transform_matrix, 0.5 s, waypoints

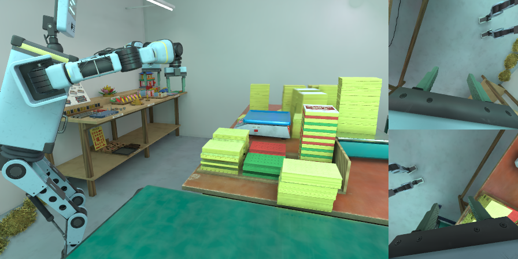R 644 -167 312, 0 -3 -100, 99 -12 1, 69. L 589 84 330, 0 1 -100, -86 51 1, 69. Base. Camera 138 -1401 464, 43 86 -27, 89 -45 -2
right matrix: 0.119 0.993 0.005 0.644 0.992 -0.118 -0.031 -0.167 -0.030 0.009 -1.000 0.312; gripper: 0.069
left matrix: -0.509 -0.860 0.001 0.589 -0.860 0.509 0.012 0.084 -0.011 0.005 -1.000 0.330; gripper: 0.069
base: 0.000 0.000 0.000

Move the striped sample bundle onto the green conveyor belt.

right matrix: 0.116 0.993 -0.002 0.646 0.993 -0.116 -0.025 -0.152 -0.025 0.000 -1.000 0.312; gripper: 0.060
left matrix: -0.192 -0.981 0.002 0.618 -0.981 0.192 0.016 0.059 -0.017 0.001 -1.000 0.314; gripper: 0.060
